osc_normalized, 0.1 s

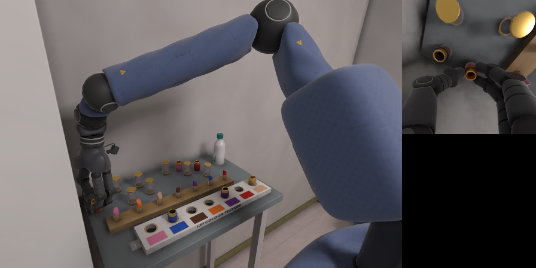R 591 320 39, -2 11 -99, -84 -54 -4, 18, tips 0 -20 176, 15 20 178, -15 20 178. Base. Camera -24 258 469, 85 -39 -37, -41 -91 2

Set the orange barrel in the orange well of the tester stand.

[0.001, -0.001, 0.009, 0.000, 0.000, 0.000, 0.97, 0.000, 0.000, 0.000, 0.000, 0.000, 0.000, 0.000, -0.007, 0.001, 0.000, 0.000, 0.000]
